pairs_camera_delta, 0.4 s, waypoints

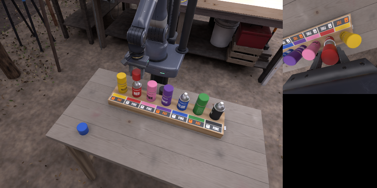R -24 -99 919, -2 65 76, -93 -28 22, 48. Base. Camera 820, 2 -66 -75

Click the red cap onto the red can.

position x=+0 y=+4 z=+4 rotation rx=-0.1 ry=+0.1 rz=-0.1 grip=-3 | base forward=+0 left=+0 turn_left=+0.0
